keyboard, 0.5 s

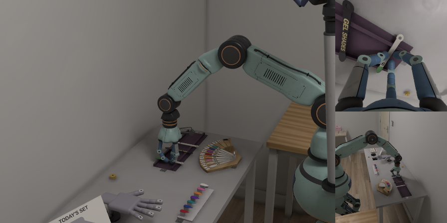R -15 946 1677, -1 100 -4, -44 -4 -90, 12, tips 0 -15 147, 12 7 146, -12 7 147. Base. Camera 1753, -1 40 92, 100 3 0

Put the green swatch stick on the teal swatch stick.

> r2 x9 thumb 0 5 0 index -4 -2 0 middle 5 -3 1
